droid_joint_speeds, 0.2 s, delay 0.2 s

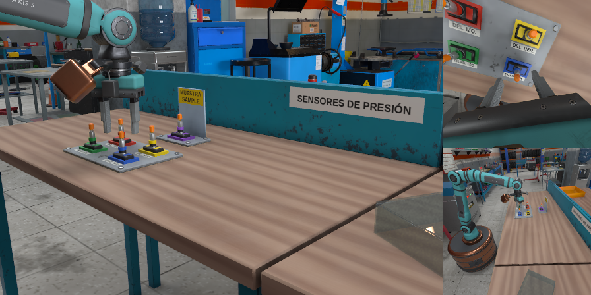R joints -14 8 96 0 76 143, 716 167 83, 0 0 -100, 79 -62 0, 60. Camera 543 -873 296, 36 90 -25, 92 -38 -2

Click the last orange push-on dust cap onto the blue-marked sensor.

[0.00, -0.12, -0.09, 0.00, 0.21, 0.00, 0.46]
